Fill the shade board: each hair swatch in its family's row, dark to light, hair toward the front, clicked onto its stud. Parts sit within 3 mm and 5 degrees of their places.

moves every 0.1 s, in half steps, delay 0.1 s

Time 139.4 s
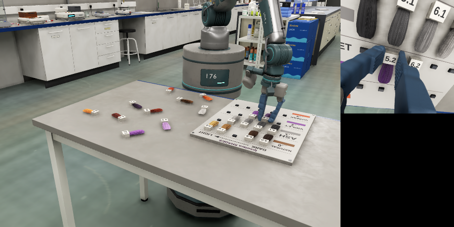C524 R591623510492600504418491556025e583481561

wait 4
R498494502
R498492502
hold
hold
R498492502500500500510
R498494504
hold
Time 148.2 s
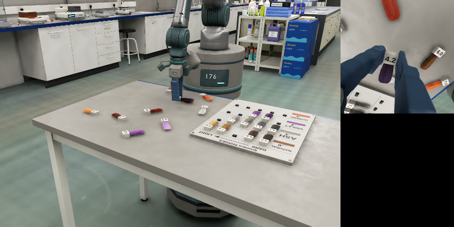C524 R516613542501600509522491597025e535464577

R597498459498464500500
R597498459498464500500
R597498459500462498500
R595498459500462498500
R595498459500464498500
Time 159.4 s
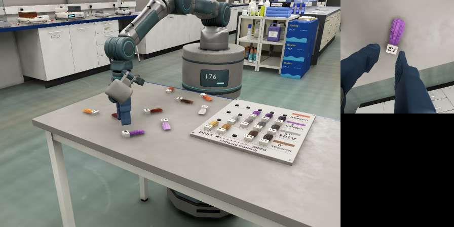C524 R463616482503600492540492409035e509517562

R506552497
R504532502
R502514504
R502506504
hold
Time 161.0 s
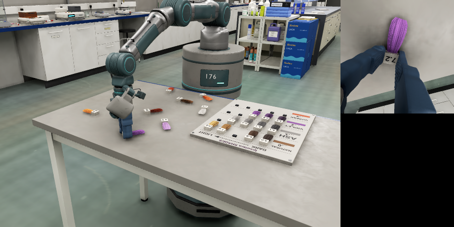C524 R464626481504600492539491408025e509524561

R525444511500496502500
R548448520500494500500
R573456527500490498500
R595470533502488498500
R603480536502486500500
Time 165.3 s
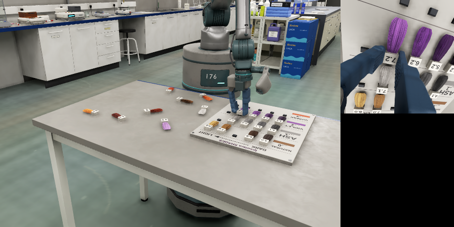C524 R576622521509599495581490442025e568472565

R500510502
R500510502
R500514502
R500518502
R500498500500500500500
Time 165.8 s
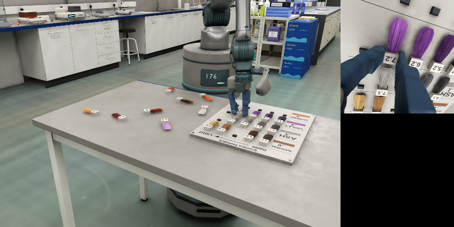C524 R576623521509599495581490442025e568473565

R500498502
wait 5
R500496502
R500494502
hold
hold
R500494502500500500510
hold
hold
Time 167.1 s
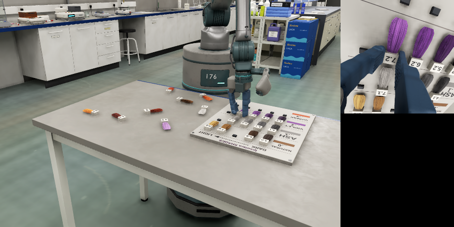C524 R576623521509599495581490442025e568472565

R500496502
hold
hold
hold
hold
R498476502
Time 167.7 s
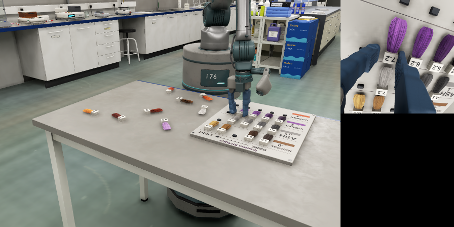C524 R576623521509599495581490442035e568472565

R496454502500502500500
R484446500498512500500
R468454500500526500500
R446472494500540500500
R433490490500552500500
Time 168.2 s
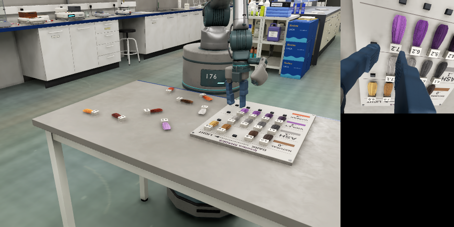C524 R569612520508599493569490428035e564465571

R427498490500556500500
R426498492500556500500
R428498494500556500500
R428498492500558502500
R428498492500558502500
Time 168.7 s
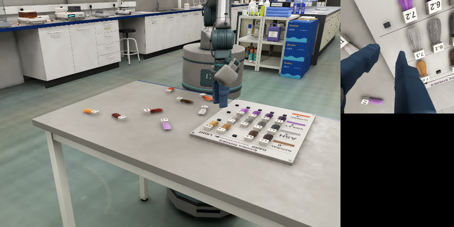C524 R550612517504599490521490403035e553465571

R428498492500556502500
R426496492500556502500
R428496494502556500500
R428498494500556500500
R428498492500558502500
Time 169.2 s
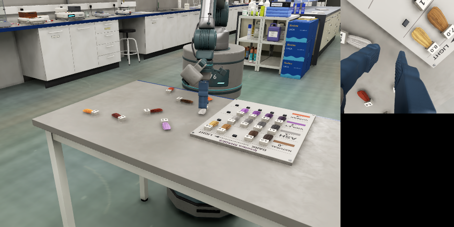C524 R530612515499600491468491406035e544468571

R428498492500558502500
R428498492500556502500
R428498494502556502500
R428496494502556500500
R430496494500556500500
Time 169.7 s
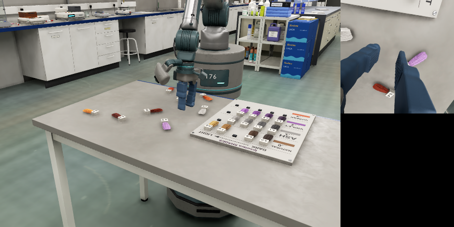C524 R510613512494600494423492436035e534472570

R432496494500556502500
R440498495500550502500
R452500495500540502500
R466510498500528502500
R478520497500520502500
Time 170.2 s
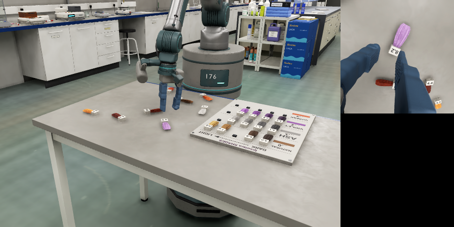C524 R495614510492600497404492473035e527477569

R490516501
R498504502500502500500
hold
hold
hold
hold
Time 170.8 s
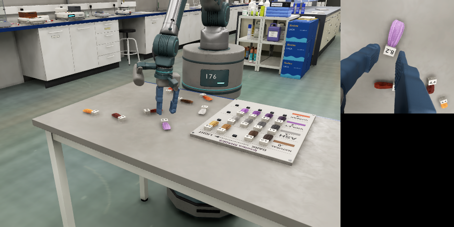C524 R493616510492600498403492477035e525480568

R504496500
R506496501
hold
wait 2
R499522506500508500500
R497546510500512500500
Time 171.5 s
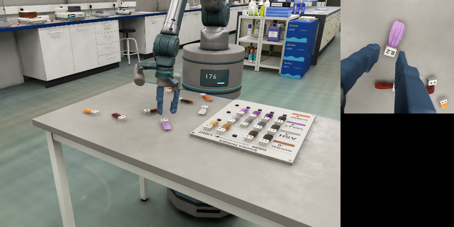C524 R493616510492600498403492478035e525481568

R497548508500508500500
R500532502
R502516502
R502506502
hold
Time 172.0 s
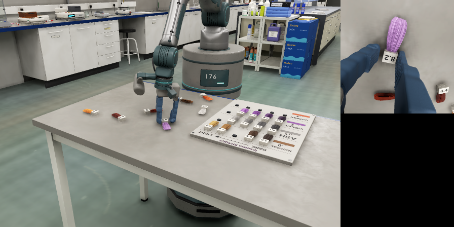C524 R493626511492600499402492483035e524486565

hold
hold
R504498502500500500465
hold
hold
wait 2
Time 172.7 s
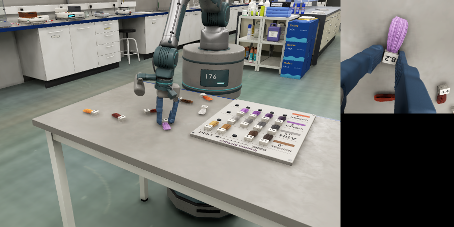C524 R493627511492600499402492483025e524487565

hold
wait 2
R502476500
R504458502500498500500
R515448506500488500500
R529450507500474500500
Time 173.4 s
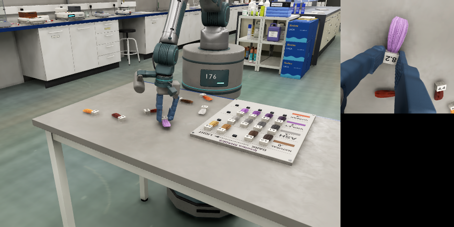C524 R493621511492600498402492481025e525481567

R547458511500458500500
R561470515500446500500
R567480516500440500500
R567488516500440500500
R567494516500442500500
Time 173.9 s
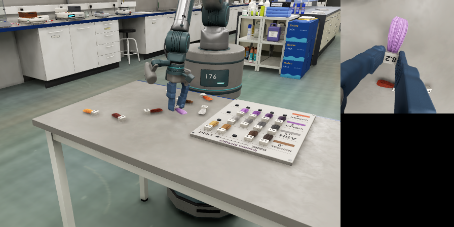C524 R509613515493600494424491435025e534471571

R567496516500442498500
R567496516500440498500
R565498515500440500500
R567498516498440500500
R567498516500440498500
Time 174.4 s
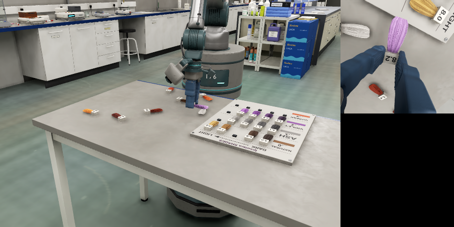C524 R525613518497600492466491406025e542467572

R567496516500440498500
R566496518500440498500
R566498518500442500500
R564498517500442500500
R567498516500440498500
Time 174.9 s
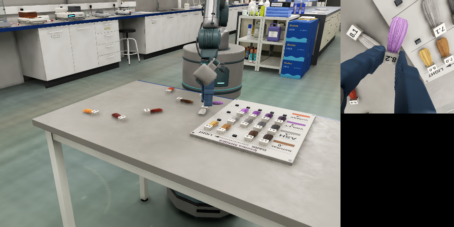C524 R543613522502600491522491403025e551464573

R567498516500440498500
R564496517500440500500
R562498517500442500500
R555508514500450498500
R543518511500460498500
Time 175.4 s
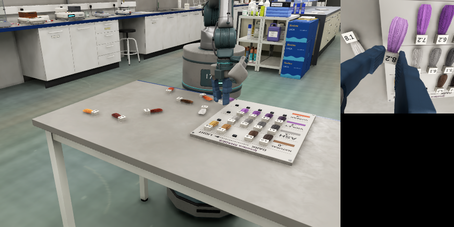C524 R560613526506600494570491429025e559463573

R527526509500476498500
R513528506500488498500
R504518502
R502504502498498500500
hold
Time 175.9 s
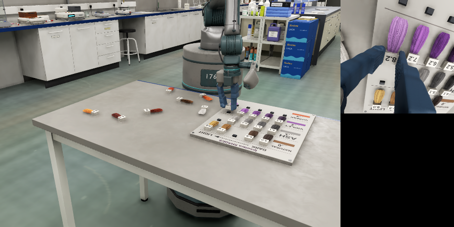C524 R566619527508600495581491442025e561467569

hold
hold
hold
R498498502
R496498502
hold
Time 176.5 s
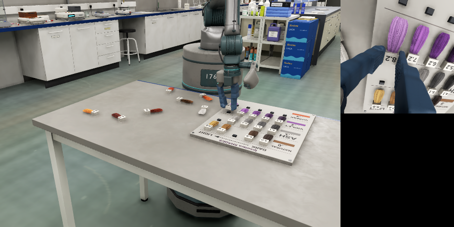C524 R566619528508600495581490442025e561467569

hold
hold
R500500502
R500506504
R502508504
R502508504
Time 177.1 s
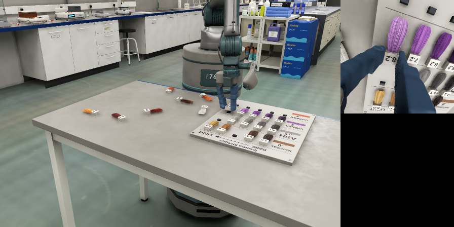C524 R565620528508600495581490442025e561468568

R500508504
R500510502
R500510502
R500508502
R500508502
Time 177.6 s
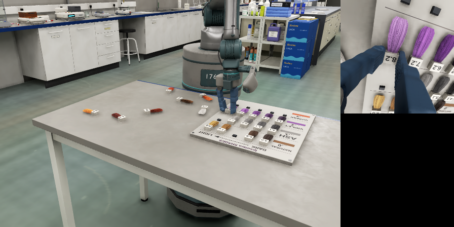C524 R565623528508600495581490442025e561470567

R500510502
R500516502
R500520502502500500500
R500498502500500500500
hold
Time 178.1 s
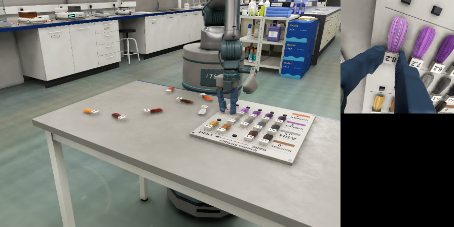C524 R565624528508600495581491442025e561470566

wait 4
R500496502
R500494502
R500492502
hold
hold
R500494500500500500510
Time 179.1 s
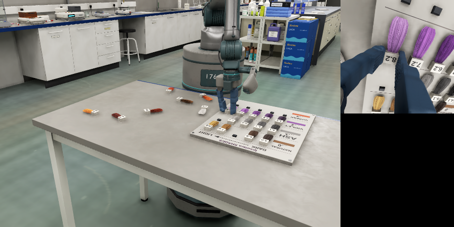C524 R565624528507600495581491442025e561470566

hold
hold
hold
hold
hold
hold
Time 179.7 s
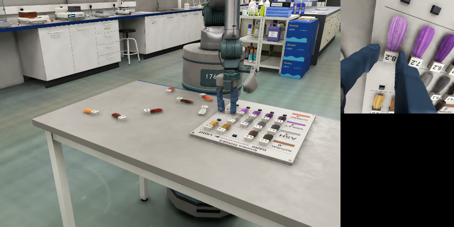C524 R565623528507600495581491442035e561470567

hold
R500478504
R496456504500498500500
R476446501500492500500
R452452498500486500500
R424470497500476500500
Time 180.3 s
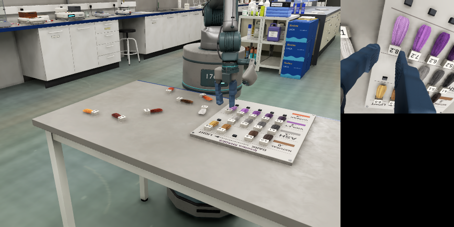C524 R560613528508600495584491447035e558463573

R404490495500468500500
R394498494500466500500
R394498496500466502500
R394498496500466502500
R394498496500464502500
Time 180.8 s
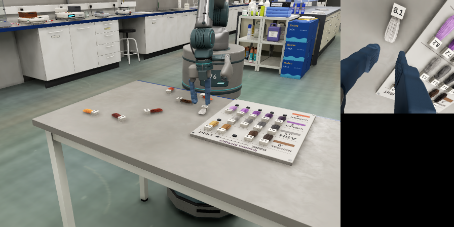C524 R530612526510600498597490480035e541466574

R394498496500464502500
R396496496500466502500
R398498496502466502500
R396498496502466504500
R396498496500466502500
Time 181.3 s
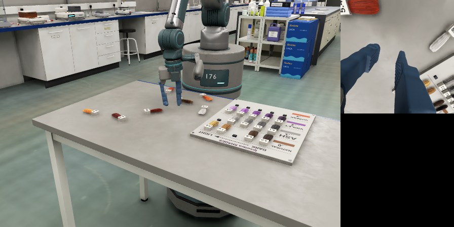C524 R503612524509600501599491510035e525472575

R398496494500466502500
R398498494500466502500
R398498494500466502500
R396496496500466502500
R398496496500466504500
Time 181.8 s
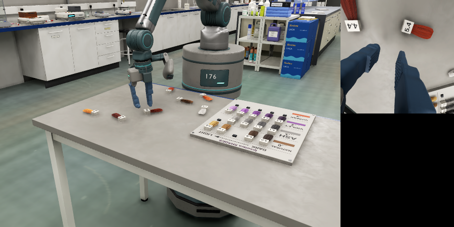C524 R474612522509600504590490542035e510482576

R412496498500470502500
R430500498500476502500
R448512498500484502500
R466520498500488502500
R484514500
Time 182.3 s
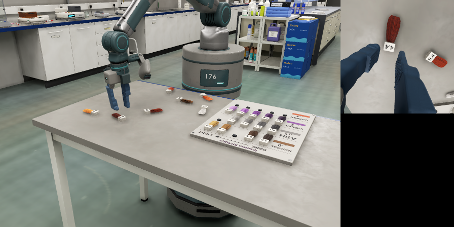C524 R456616521508600505579490560035e501493575

hold
hold
hold
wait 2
R504498500
R506496501
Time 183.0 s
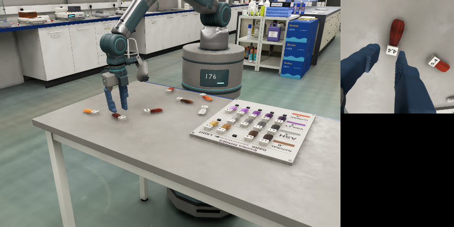C524 R456616521507600505579491560035e501494575

R504496502
hold
hold
hold
R506522505500498500500
R509546509500496500500
